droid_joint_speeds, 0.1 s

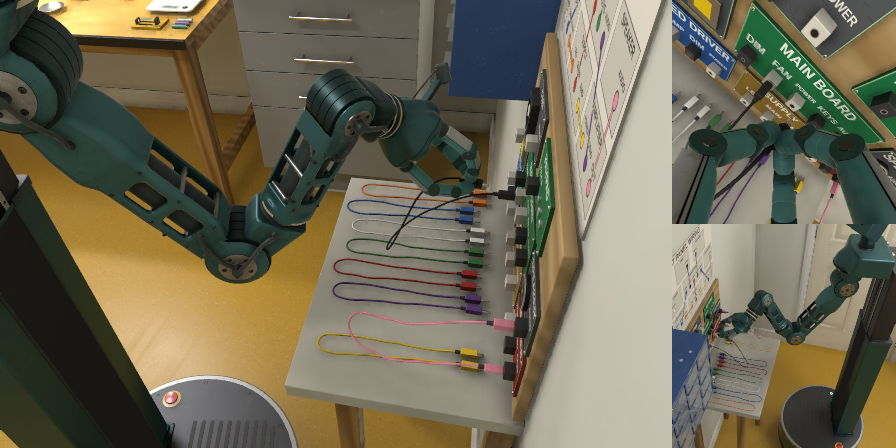R joints -6 25 125 32 -102 95, 587 93 221, 75 -7 -66, 2 -99 13, 1, tips 0 -12 152, 1 0 146, -11 6 152. Torso joints 649. Camera 447 -539 746, -6 72 -69, 100 3 -6

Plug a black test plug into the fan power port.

[0.01, 0.34, -0.18, 0.37, -0.02, -0.03, 1.00, 0.000, -0.033, 0.018, 0.032, 0.018, 0.019, -0.033, 0.019, 0.024, 0.000]
